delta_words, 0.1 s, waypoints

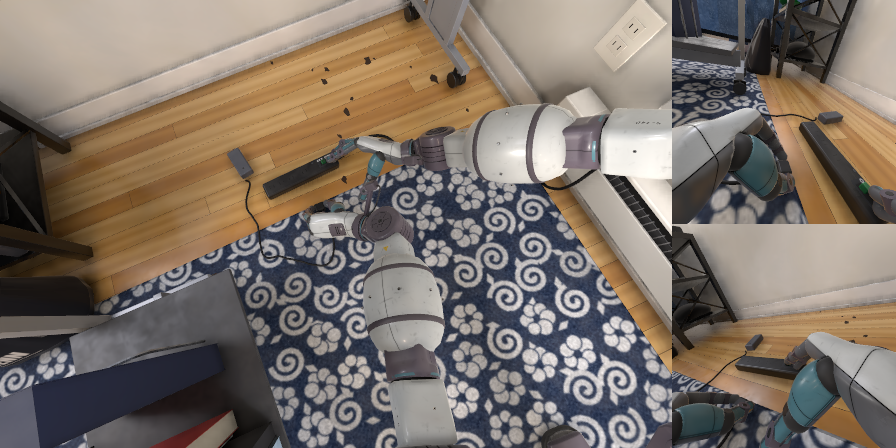R -6 787 359, -61 67 -42, -57 -1 82, 119, tips 21 -14 152, 30 130 154, 7 132 154. L -83 816 281, -26 74 62, 92 0 39, 11, tips 21 -36 153, 23 -81 155, 8 -54 93. Camera 844, -5 96 27, 100 5 0

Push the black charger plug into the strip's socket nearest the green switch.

R right 1 down 4 near 1 tipaway 0t500500500i500500500m495496501 L left 1 up 3 away 1 close 11t503475492i504524492m500500495
